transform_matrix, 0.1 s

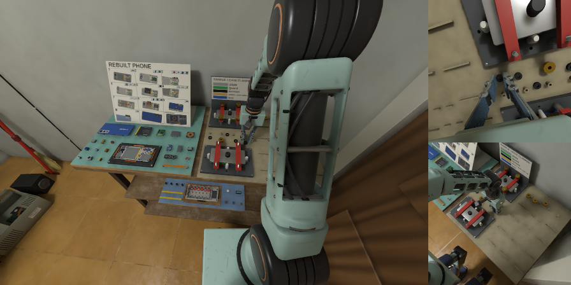R 491 -21 11, 0 0 -100, 10 99 0, 18. Base. Head 0 49. Camera -2 135 559, 66 0 -75, 0 -100 0
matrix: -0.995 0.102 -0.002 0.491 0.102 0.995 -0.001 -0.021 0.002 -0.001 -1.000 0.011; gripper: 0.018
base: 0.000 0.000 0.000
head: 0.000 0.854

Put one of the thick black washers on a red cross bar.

matrix: -0.995 0.102 -0.002 0.491 0.102 0.995 -0.002 -0.021 0.002 -0.002 -1.000 0.025; gripper: 0.010
